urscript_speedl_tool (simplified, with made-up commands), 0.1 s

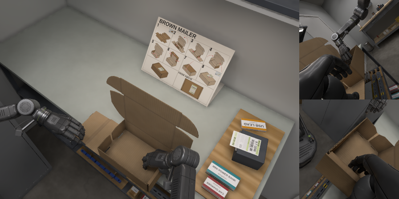R 37 955 371, 6 100 -2, -88 6 47, 85, tips 15 -3 124, 21 96 125, 4 97 126, -13 97 122, -27 94 107. L -300 897 484, 53 84 -14, -74 54 41, 44, tips 15 -17 124, 21 -76 125, 4 -76 125, -13 -76 122, -28 -79 109. Base. Camera 1832, 1 79 61, 100 -1 0

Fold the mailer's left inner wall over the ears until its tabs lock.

right: speedl(in_tool([0.011, 0.012, 0.022, 0.00, 0.00, 0.00]), a=5)
right: rq_move(30)
right: set_thumb([0.000, 0.000, 0.000])
right: set_index([0.000, 0.000, 0.000])
right: set_middle([0.000, 0.000, 0.000])
right: set_ring([0.000, 0.000, 0.000])
right: set_little([0.000, 0.000, 0.000])
left: speedl(in_tool([0.112, 0.208, 0.103, 0.66, -0.18, -0.06]), a=5)
left: rq_move(137)
left: set_thumb([0.000, 0.000, 0.000])
left: set_index([0.000, 0.000, 0.000])
left: set_middle([0.000, 0.000, 0.000])
left: set_ring([0.000, 0.000, 0.000])
left: set_little([0.000, 0.000, 0.000])
set_base([0.000, 0.000, 0.00])
